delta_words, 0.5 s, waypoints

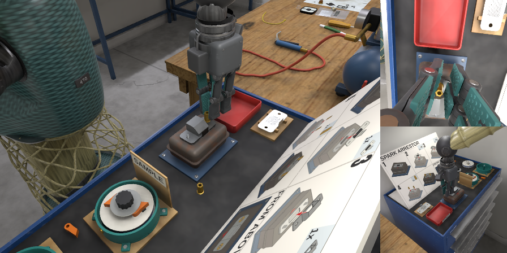R 31 345 446, 1 100 0, 61 0 -79, 14. Camera 438, -4 67 74, 100 5 0

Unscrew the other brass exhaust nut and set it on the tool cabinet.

R right 3 near 6 cw 18 close 14
